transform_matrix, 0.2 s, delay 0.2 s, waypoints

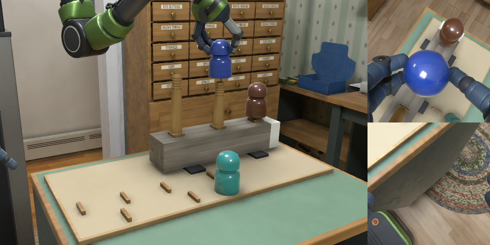R 516 -7 83, 39 43 -82, 80 -60 7, 126, tips 0 -75 146, 12 74 147, -12 74 147. L 498 537 301, -25 48 -84, 88 47 0, 43, tips 0 29 144, 12 -31 146, -12 -32 146. Base. Camera 1310 -27 433, -83 47 -32, 49 87 2
right matrix: 0.457 0.798 0.392 0.516 0.679 -0.598 0.426 -0.007 0.575 0.072 -0.815 0.083; gripper: 0.126; thumb: 0.000 -0.075 0.146; index: 0.012 0.074 0.147; middle: -0.012 0.074 0.147
left matrix: -0.393 0.884 -0.253 0.498 0.741 0.467 0.482 0.537 0.544 0.002 -0.839 0.301; gripper: 0.043; thumb: 0.000 0.029 0.144; index: 0.012 -0.031 0.146; middle: -0.012 -0.032 0.146
base: 0.000 0.000 0.000

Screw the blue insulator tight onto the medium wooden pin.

right matrix: 0.456 0.798 0.393 0.516 0.678 -0.598 0.427 -0.007 0.576 0.072 -0.814 0.083
left matrix: -0.391 0.887 -0.246 0.497 0.744 0.462 0.483 0.538 0.542 0.005 -0.840 0.288; gripper: 0.029; thumb: 0.000 0.006 0.137; index: 0.012 -0.010 0.141; middle: -0.012 -0.010 0.141
